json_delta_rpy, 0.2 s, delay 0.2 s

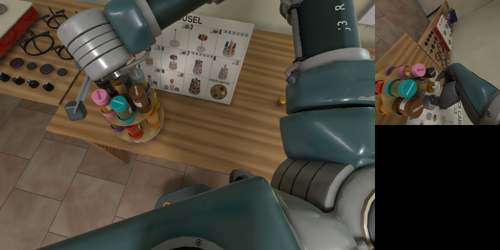R 457 77 283, 31 -26 -91, 66 75 1, 28, tips 15 18 124, 15 76 125, 6 45 69, -10 40 62, -22 39 57. Base. Head -17 66. Camera 110 -20 643, 39 -12 -91, -30 -95 0

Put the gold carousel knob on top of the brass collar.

{"arm": {"position": {"x": 5.3, "y": -21.9, "z": 7.2}, "rotation": {"roll": 1.6, "pitch": 1.9, "yaw": -2.8}, "grip": 0.32, "middle": {"middle_x": 0.0, "middle_y": -0.4, "middle_z": 1.4}, "ring": {"ring_x": 0.1, "ring_y": -0.1, "ring_z": 1.7}, "little": {"little_x": -0.9, "little_y": 0.2, "little_z": 1.1}}}
